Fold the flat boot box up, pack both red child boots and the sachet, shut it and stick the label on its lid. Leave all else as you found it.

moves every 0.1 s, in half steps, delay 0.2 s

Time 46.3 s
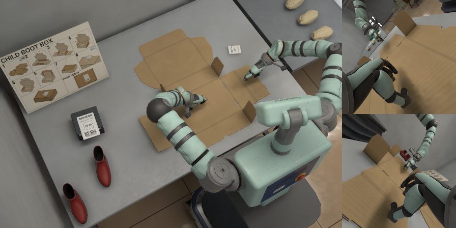C565 R614912489477596487416474453029t513511591i513568591m505537563e684830470 L547919452500600500414500449029t513489591i513432591m505463562e503820400

R510528503
hold
hold
hold
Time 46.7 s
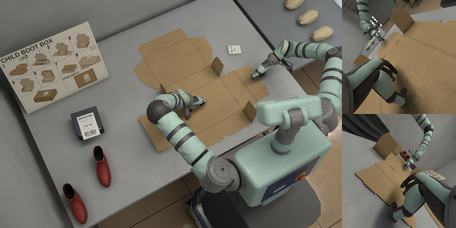C565 R622919493474596486417470453029t513511591i513568591m505537563e684837469 L546922452500600500414500448029t513489591i513432591m505463562e503823400

hold
hold
R498496498 L498498498
R496496496
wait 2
L498496498
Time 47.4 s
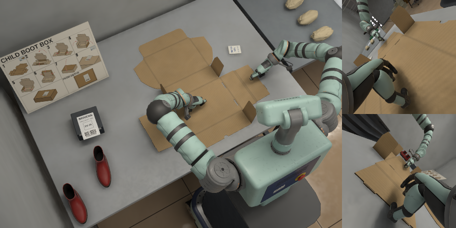C565 R621919493474596486417471453029t513511591i513568591m505537563e684836469 L546922452500600500414500448029t513489591i513432591m505463562e503823400

hold
L500502498
L502512498500498500500
R500504500 L502518498
R502516502 L502518498
R498518500498500500500 L502516498
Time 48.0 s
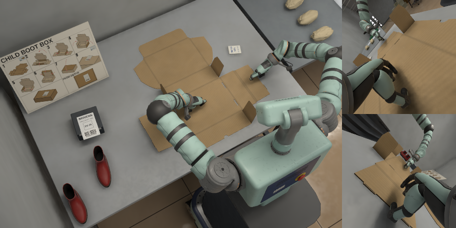C565 R621919493474596486417471453029t513511591i513568591m505537563e684836469 L546923452500600500415500448029t513489591i513432591m505463562e503824400

R489510495
R484500496 Li500500501
R487500494
R489498495t499502500 L502516498
